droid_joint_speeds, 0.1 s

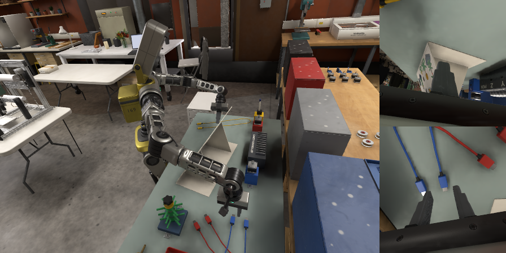R joints 42 94 -63 59 106 -74 -94, 275 -691 963, 3 4 -100, -84 54 0, 37. L joints 71 12 -81 68 111 -74 -75, 435 -76 971, -36 -56 -74, 84 -55 0, 0. Torso joints 484. Base. Camera 73 -1121 1719, 13 81 -57, 97 -23 -10

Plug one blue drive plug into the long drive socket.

[-0.08, -0.09, -0.10, -0.08, 0.08, 0.17, -0.05, 0.69, 0.00, 0.00, 0.00, 0.00, 0.00, 0.00, 0.00, 1.00, 0.000, 0.000, 0.000, 0.00]
